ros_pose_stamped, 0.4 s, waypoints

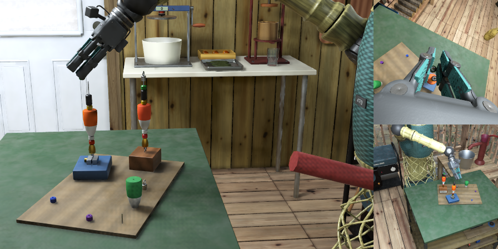R 969 20 303, 69 10 -72, 15 -99 0, 14. Camera 857 1235 531, -12 -95 -30, -99 13 0
pose: {position: {x: 0.9688, y: 0.0197, z: 0.3033}, orientation: {x: -0.925, y: -0.069, z: -0.373, w: 0.027}}
gripper: {position: 0.0141}

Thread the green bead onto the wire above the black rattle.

pose: {position: {x: 0.9645, y: 0.0029, z: 0.3113}, orientation: {x: -0.924, y: -0.081, z: -0.372, w: 0.032}}
gripper: {position: 0.0098}
